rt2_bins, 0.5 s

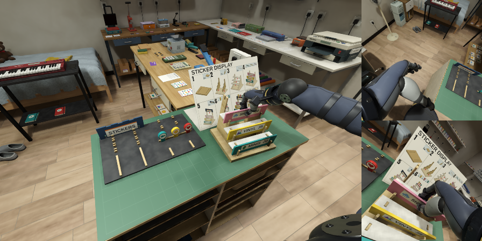R 536 -468 154, 16 -5 -99, 99 -1 16, 1, tips 14 38 124, 24 54 125, 6 54 126, -10 43 56, -22 42 51. L 375 333 361, 24 -58 -77, -59 -72 36, 96, tips 15 12 123, 21 -106 124, 4 -106 125, -13 -107 122, -28 -104 102. Base. Head -20 41. Camera 129 -28 573, 71 -25 -66, -34 -94 0

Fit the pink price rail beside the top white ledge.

0 128 128 122 128 128 128 237 125 114 132 130 137 130 129 136 130 128 128 128 128 128 128 128 128 128 128 128 128 0 128 128 128 128 128 128 128 128 128 128 128 128 128 128 128 128 128 128 128 128
